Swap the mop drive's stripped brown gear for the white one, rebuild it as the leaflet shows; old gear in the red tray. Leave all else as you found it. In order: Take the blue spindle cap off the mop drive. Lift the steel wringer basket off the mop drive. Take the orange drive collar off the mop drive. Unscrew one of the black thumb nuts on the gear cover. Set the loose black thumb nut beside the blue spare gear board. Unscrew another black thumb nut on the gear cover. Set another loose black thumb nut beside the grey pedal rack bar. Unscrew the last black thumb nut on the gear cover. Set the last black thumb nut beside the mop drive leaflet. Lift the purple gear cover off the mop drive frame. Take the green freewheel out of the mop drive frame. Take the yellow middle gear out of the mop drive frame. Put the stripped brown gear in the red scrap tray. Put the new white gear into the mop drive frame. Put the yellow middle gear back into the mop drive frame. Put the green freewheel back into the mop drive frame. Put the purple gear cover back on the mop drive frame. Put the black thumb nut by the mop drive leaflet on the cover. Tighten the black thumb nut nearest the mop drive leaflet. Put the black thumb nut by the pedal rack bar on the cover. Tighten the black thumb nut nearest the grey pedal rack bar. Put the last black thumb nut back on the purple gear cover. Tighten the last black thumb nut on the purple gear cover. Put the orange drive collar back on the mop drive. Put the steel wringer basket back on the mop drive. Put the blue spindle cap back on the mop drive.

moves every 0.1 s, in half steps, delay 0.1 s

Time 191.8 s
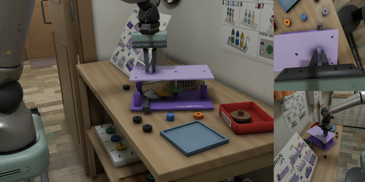C521 R504579493500600500400500506011e429493451

R500550502
R500542500
R500524500500500498500
R500510500
hold
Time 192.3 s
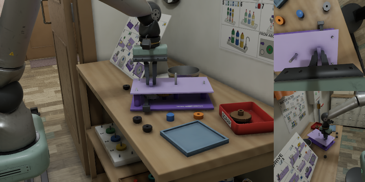C521 R504590493500600500400500506011e433495451

hold
R500502500500500500521
hold
hold
hold
R500488500
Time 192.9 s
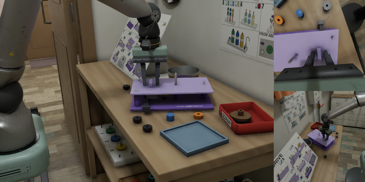C521 R504590493500600500400500506032e434495451

R500470500
R497458505500502500500
R490460514500506500500
R478474533500510500508
R462490558500518500500
